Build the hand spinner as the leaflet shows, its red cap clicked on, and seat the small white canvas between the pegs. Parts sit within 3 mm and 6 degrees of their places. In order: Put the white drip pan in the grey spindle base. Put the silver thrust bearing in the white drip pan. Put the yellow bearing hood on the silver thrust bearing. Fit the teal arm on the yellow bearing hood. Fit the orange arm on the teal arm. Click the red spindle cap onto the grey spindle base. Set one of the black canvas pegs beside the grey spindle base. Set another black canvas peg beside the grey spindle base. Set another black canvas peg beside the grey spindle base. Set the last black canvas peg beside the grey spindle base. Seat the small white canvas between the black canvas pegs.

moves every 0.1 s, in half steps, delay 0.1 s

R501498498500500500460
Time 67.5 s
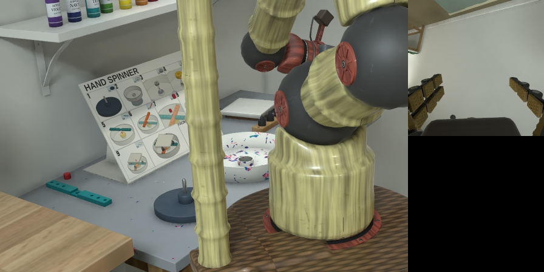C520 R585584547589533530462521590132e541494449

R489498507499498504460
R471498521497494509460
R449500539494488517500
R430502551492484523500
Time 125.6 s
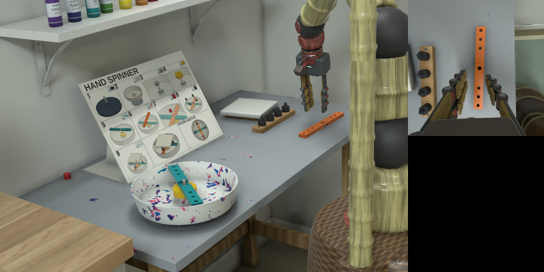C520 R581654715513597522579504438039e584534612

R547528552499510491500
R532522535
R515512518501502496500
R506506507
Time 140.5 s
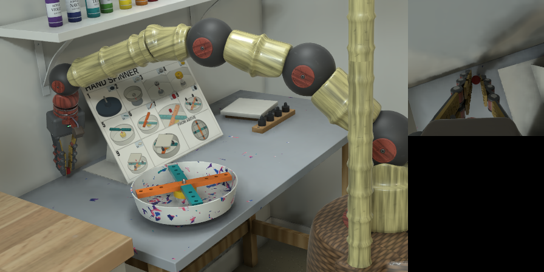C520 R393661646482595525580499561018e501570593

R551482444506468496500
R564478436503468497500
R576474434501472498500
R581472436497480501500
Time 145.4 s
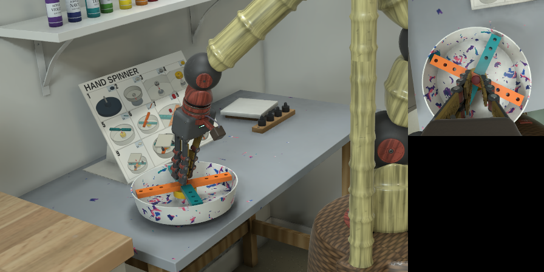C520 R479649589478595523572500569018e578523560

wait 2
R501516498
R501508496
R503502497
R503496497
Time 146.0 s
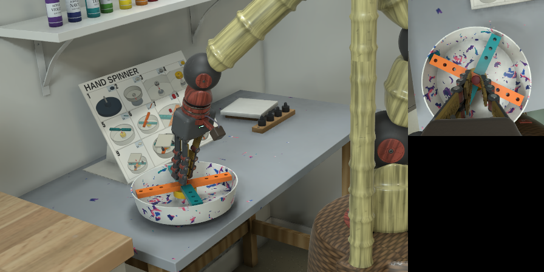C520 R479649590478595523572500569018e578523560

hold
hold
R501496496498500499510
hold
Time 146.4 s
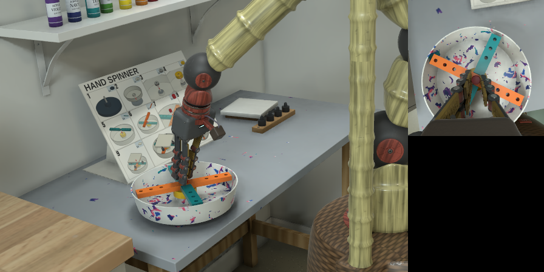C520 R479649590479595523572500569018e578522560

hold
hold
hold
hold
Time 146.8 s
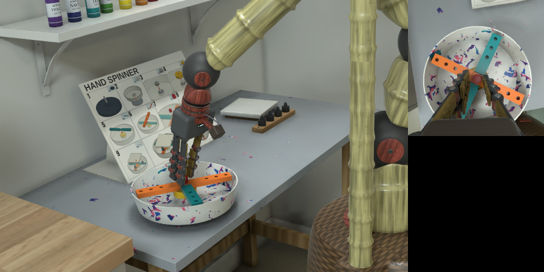C520 R479648589479595522572500569028e578522560

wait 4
R504502501
hold
hold
hold
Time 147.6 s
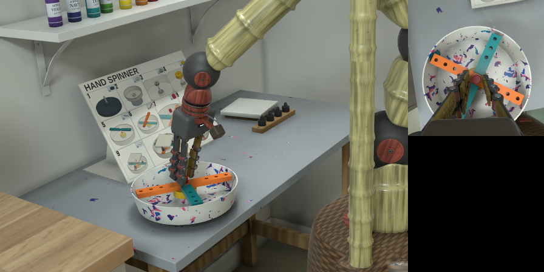C520 R479648589479595522572500569028e578522560

R502480501
R503460503499500502509
R511458517499504502500
R520470537495510502500
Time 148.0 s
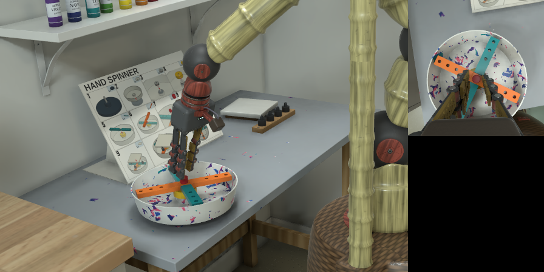C520 R480642591478595522573501569028e582521560

R528476562490518505500
R537478580487524506500
R541484590485530507500
R543490597484536509500
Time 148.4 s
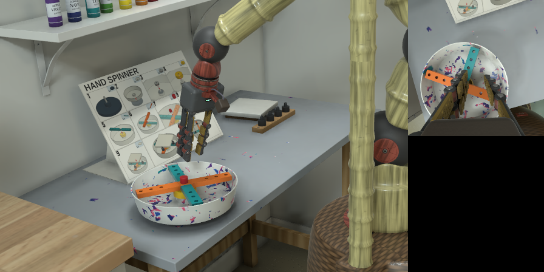C520 R486638606477596516583511555037e586520560

R546496600486540510500
R546500600490542511500
R547502598492544510500
R547504598493546506500
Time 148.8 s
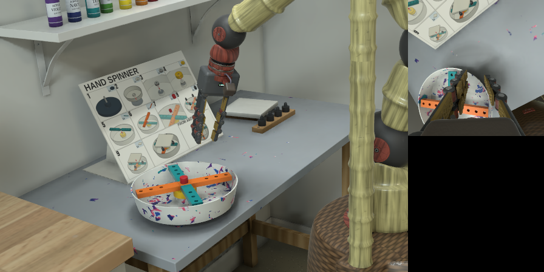C520 R495637627474596513594522526037e585520562

R547504598496550505500
R546506600496550505500
R547508598496550505500
R547510598496552505500
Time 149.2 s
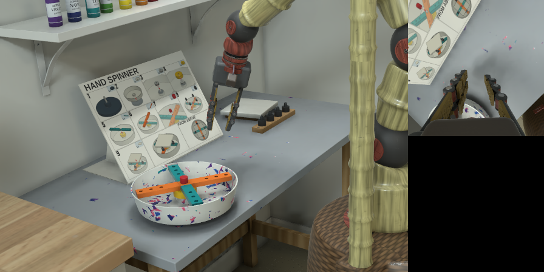C520 R504638648476595518596527490037e582521568

R545512598496552505500
R545514598495550507500
R545516598495550507500
R545516598495550507500
